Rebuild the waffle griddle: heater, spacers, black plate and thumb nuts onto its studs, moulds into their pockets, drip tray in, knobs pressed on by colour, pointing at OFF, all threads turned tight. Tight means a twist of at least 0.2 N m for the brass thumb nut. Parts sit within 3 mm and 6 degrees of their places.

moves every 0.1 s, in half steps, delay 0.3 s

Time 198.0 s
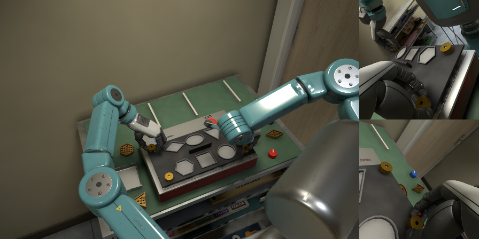C548 R545689391501600500573499568017t514530624i524562625m506563624e592618385 L468689392500600500400500509017t516469624i524437625m505437625e452647329

R503498501498496501500t502508498i499496499m500497499 L503498501500498500500t499493498i499503499m500503499
R503498501499492503500t500499500i500501500m500501500 L503498503500492500500t501500500i501500500m499500500
R503498501499460503500 L503498503500462500500t501500500i501499500m499499500e469496465
R501500502498420501500t500499500i500502500m500502500 L501498502500422500500t500501500i500498500m499498500
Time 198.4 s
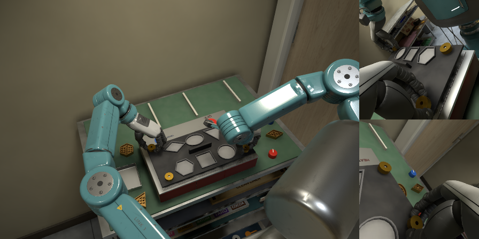C548 R545689391501600500574499567017t514530624i524562625m506563624e592618385 L468689392500600500400500509018t515470624i524437625m506437625e452647329

R502500499500396500500t500499500i500503500m500503500 L499498498500396500500t500501500i500497500m500497500
R502500499500388500500t499499499i500503500m500503500e587496516 L502500499500388500500t500502500i500497500m500497500e443486406
R502500499500392500500t499499499m500502500 L502500499502394499500t501502499
R502500499500400500500 L502500499501402497500i500499500
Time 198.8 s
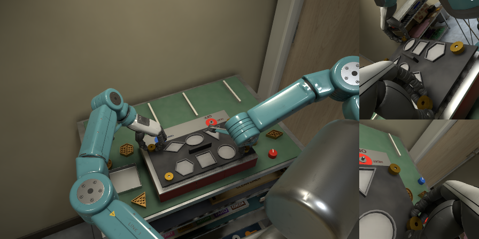C548 R545689391499600500551500586022t515527624i524563625m506564624e598616387 L469689393499600500402499481022t516472625i525435625m505436625e446647322

R500500500498406501500i500501500e596520510 L500500500501406497500i500501500e486466458
R500502500498408501500i500502500m500501500 L500500500501408497500i499500500m500499500
R502500499500410500500t501500501 L502498499502410499500t499500500
R502500499500412500500e575530499 L502500499500412500500e508484514
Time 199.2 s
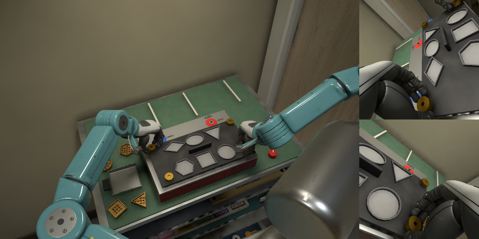C548 R545689391500600500477500597026t514525624i524566625m506567624e616617390 L469689392499600499442499418027t516474624i525432625m505433626e437643305

R500500500500414500500i500501500m501501501e559514492 L501500502500412500500t499501501i500499501m501499500
R500502500500414500500 L499500503502412499500
R499500503501418502500t500499500 L498498501502416499500i500499500
R499498503501422502500 L498500501500422500500
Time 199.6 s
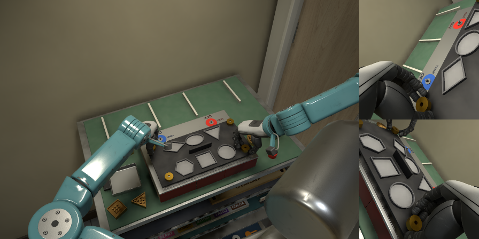C548 R545689391500600500423500563028t515525624i524568625m506568625e634623391 L469689392499600499504499400027t516474624i524433625m505432626e437637303

R498498501500420500500e500570522 L499500503500420500500
R500500500500412500500e485592529 L501502502500412500500e550480564
R503504501500404500500 L501502502500404500500
R502502499500394500500 L500500500500398500500e564488572
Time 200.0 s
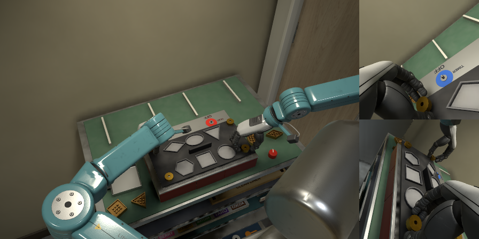C548 R545689391500600500400500509029t515525625i524569625m507569625e640628391 L469688392500600500560500420029t515475625i524432625m506431626e442634312

R499500498501396502500 L499500498500400500500e567482562
R497498499501432502500 L500498500500434500500
hold
R499500498502496499500
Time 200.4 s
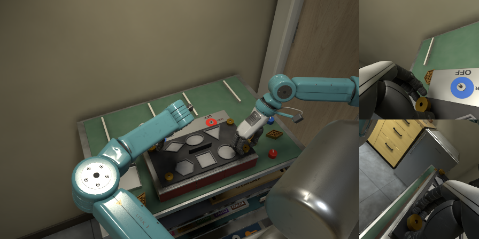C548 R545689391500600499417500445029t515524624i524569625m507568625e633643396 L469689393500600500597500476029t515475625i524431625m506431626e453631326

hold
L500500500500500500500
hold
R500502500t500506500i500495500m500495500 Lt500494500i500504500m500506500
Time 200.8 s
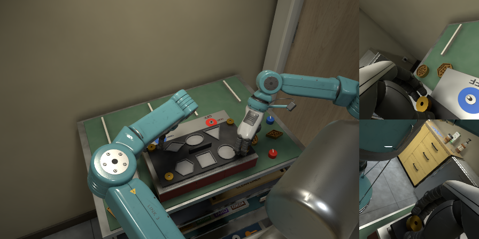C548 R545689391499600499437499422029t515524624i524569625m507568625e627645397 L469688392500600500600500505029t515475625i524431625m506431626e458630331

L499502498
R500502500502500499500m500494500 Lt500494500i500504500m500506500
R500502500502502499500t500501500i499500500m500499500 L500502500501504502500t500499499i500505500m500501499
R500502500500528500500t501508498i499497499m500496498 L500502500501528502500t500495499i500501500m500503499
R501502502500570500500t502516495i499493498m499493497 L498502501500570500500t501487496i499504498m500506497e459488456
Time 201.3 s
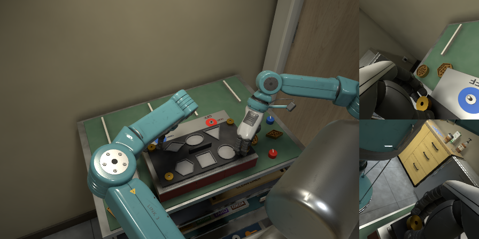C548 R545689391500600500437500422023t515528625i524565625m507565626e627645398 L469689392500600500600500505022t515472625i524434625m506435626e458630331

R502500499500596500500t502521493i499490497m499491496 L500500500499596498500t501479493i499507497m499510496
R499498498500598500500t502519494m499491496e559456480 L499500498500596500500t502478492i499508497
R500498500499592503500i498489497m500490496e541442478 L498498501500592500500t501480493e446504433
R500498500499588503500t503519494 L498498501500588500500m500510496
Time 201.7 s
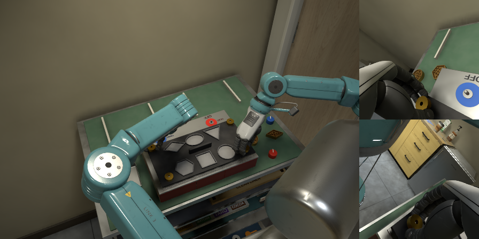C548 R545689391500600501421501439019t515530624i524565625m507564625e632644397 L469689392500600500598500481019t516471625i524436625m506437625e454629327

R500498500500584500500 L498498501500584500500
R498498501500584500500e484454491 L498498501500584500500t500481494
R498498501500586500500 L498498501500586500500
R498498501501588502500e455462500 L498498501501586497500
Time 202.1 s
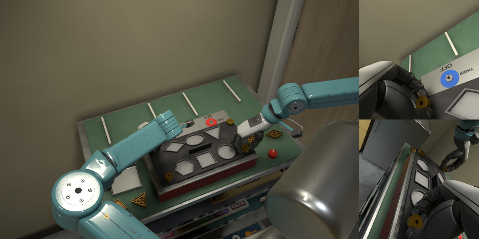C548 R545689391500600501400500495017t514531624i524564625m506563625e641633392 L469689392500600499570500429017t516469624i524437625m505437625e444630313

R498498501501588502500 L499500503499586498500
R498498501501588502500 L499498503500586500500
R499498503499588503500e418470497 L501498502500586500500
R499498503498592501500 L501498502500592500500e502550527
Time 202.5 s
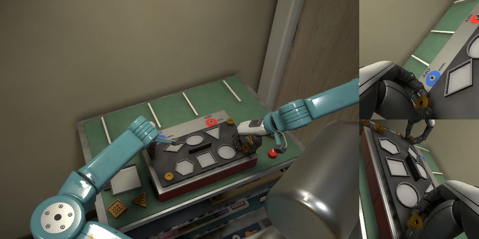C548 R545689391501600500420500559017t514531624i524563625m507563625e635625391 L469689392500600499509499400017t516469624i524437625m506437625e437635303

R499498503500598500500 L501498502500596500500
R499500503500604500500 L501500502500604500500
R501498502500610500500e404494483 L501500502500610500500
R501498502500614500500 L501500502500614500500
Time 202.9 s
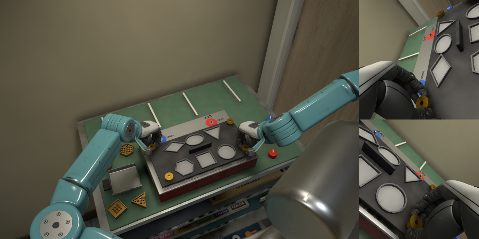C548 R545689391500600500471500596017t514530624i524563625m507563625e619619391 L469689392499600499448499415017t516469624i524437624m506437625e436642304

R501500502499610498500e424494475 L502500499498610501500t498481494i498508498
R501500502499576498500 L504498499498576501500
R501498502500534500500e478492487 L504498499498534501500
hold
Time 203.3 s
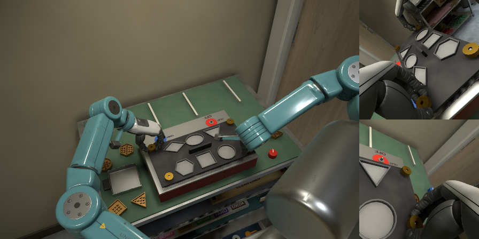C548 R545689391500600501546500589018t514530624i523563625m507562625e599618388 L468689392500600501403500475017t517469624i524436625m506437625e444648320

hold
R501498502498498501500t504518494i499493498m499493497 L503498501496498501500t499483494i499507498m500508497
R501498502496486500500t502508498i500497499m500497499 L503498503496486501500t500493498i500503499m500503499
R501498504496450500500t500499500i500501500m500501500 L503500503499450503500t500501500i500499500m500499500e462494457
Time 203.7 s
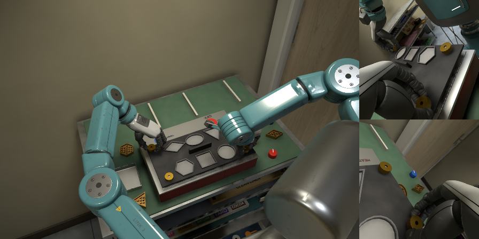C548 R545689391500600501573499568017t513530624i523562625m507562625e592617385 L468689392500600501400500509017t516469624i524437625m506437625e451648329

R501498502498412501500 L503500501501412502500t500501500
R500498500499392503500t500499500i500502500m500502500e579490515 L502498499501392502500t500501500i499498500m500498500
R500500500498390501500t499499500i500503500m500503500 L502500499500390500500t501501500i500498500m500497500
R502500499498394501500t499497499i500504500m500504500 L502500499502396499500t501502500i500496500m500496500e464474424
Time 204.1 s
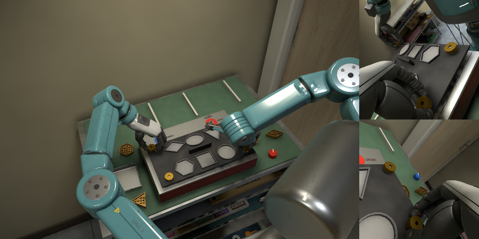C548 R545689391500600500562500579019t514528625i524563625m506562625e595616386 L469689393499600499400499493019t516471624i524436625m506437625e448647326

R502502499498400501500 L502500499502402499500t501502500i500497500
R502502499498406501500e600520509 L502498499502408499500t501502499i500499500
R502502499498410501500t500499500i500501500m500501500 L500500500502410499500
R500500500500410500500t501501500i500501500m500501500 L500500500502410499500t500501500m500499500
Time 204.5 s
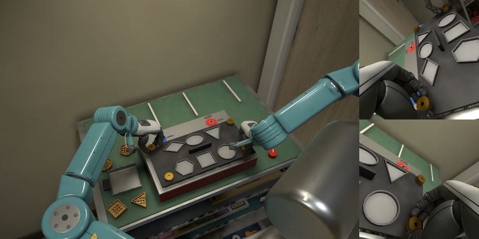C548 R545689391500600500490500600026t514525625i524566625m506566625e613616389 L469689392498600498433498426025t515474625i524434625m506434625e438644308

R502500499500410500500e572530498 L500498500502410499500i500499500e508490514
R503500501500410500500e557516493 L501498502502410499500t499500500
R501500502499414503500 L499500503502412499500
R498498501499420503500 L498500501501418502500
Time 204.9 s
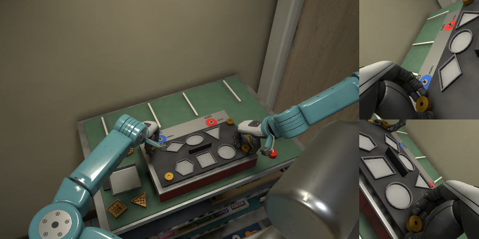C548 R545689391500600499430501572029t514524624i523568625m506568625e631621391 L469689392499600498493498400028t516475624i524432625m506432625e436638303

R498500501501422502500t501500500e511562517 L500502500501422502500
R498500501503416501500e497590527 L501500502500416500500
R501502502500408500500e477600530 L501500502500408500500e556476568
R503500501500402500500 L500500500501402502500
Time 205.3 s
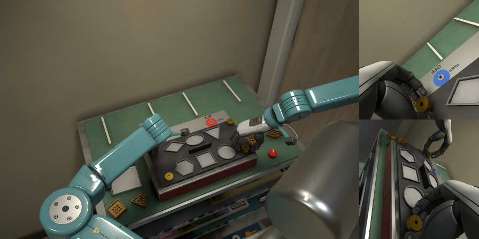C548 R545689391500600499402500518029t514525624i524568625m506568625e640626390 L469689392499600499552499415029t515475624i524431625m506431625e440636311

R502500499500394500500 L500500500501396502500e569478568
R497500499501410502500 L500500500500412500500e564476555
R497500499501450502500 L500498500501452502500
hold
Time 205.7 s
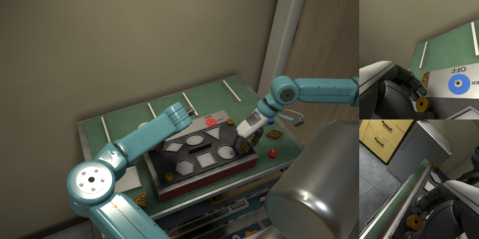C548 R545689391500600499411500455029t515524624i524568625m506568625e636644396 L469689392499600499593500464029t515475624i524431625m506431625e450632324

hold
R500500500500500500500 L500500500
hold
hold
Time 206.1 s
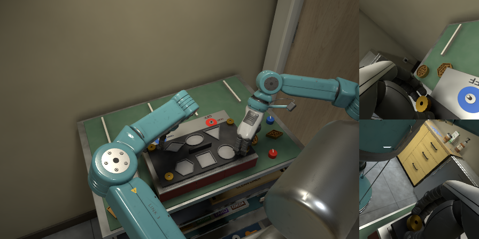C548 R545689391500600499436499423029t515524624i524568625m506568625e627647398 L469689392499600499600501504029t515475624i524431625m506431625e459629332

R499502498502500499500t500504500i500496500m500495500 L498500501501500497500t500496500i500504500m500505500
R499504498504500499500
R500502500502502499500i500496500m500495500 L498502501502502499500
R500500500500512500500t500503500i500496500m500496500 L500500500500510500500t500497500i500504500m500504500
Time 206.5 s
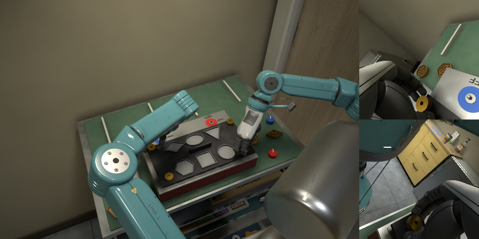C548 R545689391500600499436499423029t515524624i524568625m506568625e627647398 L469689392499600499600501504029t515475624i524431625m506431625e459630332

R500500500500548500500t500502500i500499500m500499500 L500500500500548500500t500502500m501500500e473488470
R501502502502586499500t501509498i499496499m500495498 L500500500500586500500t500498499i499500500m500501499
R500500500502600499500t502517495i499493497m499492496 L499500498502600499500t500490498i499503499m500505498
R500500500501598502500t502519494i499490497m499490496e552454480 L500500500502598499500t501481495i499506498m500508497e441504429
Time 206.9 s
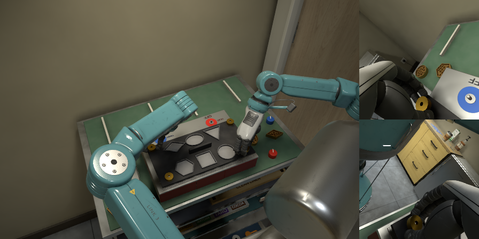C548 R545689391500600500434500425022t515528624i524565625m506564626e627647398 L469689392500600500600500501022t515472624i524436625m506436625e458630331

R500500500499594503500t502519494i499490497m499489496 L500500500500592500500t501481494i499509497m500509497
R500498500499590503500 L500498500500588500500t501480494i499509497m500509497
R500500500498588501500i498490497m500490496 L499500503500586500500t500484495i499508498m500508497
R500500500500590500500e474492506 L498498501500590500500t500482495i499508498m499509497
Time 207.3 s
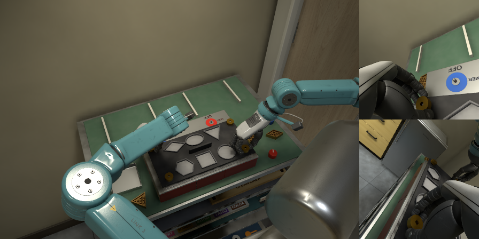C548 R545689391501600501404502472018t515530624i524564625m506563625e639640394 L469689392500600500585500447019t516471624i523436625m506437625e447629318

R498500501501596502500 L500500500499594498500t501481494i499509498
R498498501501596502500 L500500500501594497500i499509497
R498498501501592502500 L498500501502590499500m500509496
R498500501500588500500 L499500503501588502500
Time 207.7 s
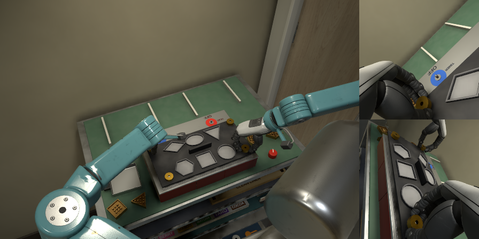C548 R545689391501600500410501543017t515530624i524563625m506562625e639634393 L469689392500600499527499404018t516470624i523437625m506438625e439633306

R498500501500592500500e405468498 L501498502501592502500e503552529
R498500501500596500500e402466490 L501500502500596500500
R498500501500604500500e400456478 L498500501500604500500
R500500500500610500500e400442463 L501500502500610500500
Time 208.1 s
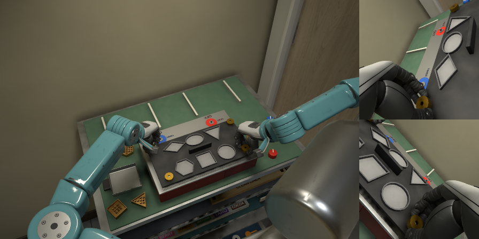C548 R545689391500600500456500590018t515530624i524563625m506562625e624631395 L469689392500600500463500407017t516470624i524438625m506438625e436639302

R501498502500612500500e408454460 L501500502500612500500t499481494
R501500502499610498500e419470462 L500500500500610500500
R500500500500576500500e449480472 L502500499498578501500
R500498500500534500500 L502498499498534501500
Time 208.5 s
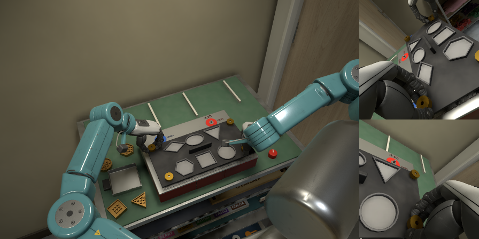C548 R545689391500600500527500596018t515530624i524563625m506562625e603622391 L468689392500600500410500456017t517470624i524437625m506438625e441647315

L502498499499508503500
Lt497484494m500508497
Lt497488496i499506498m500506498
hold
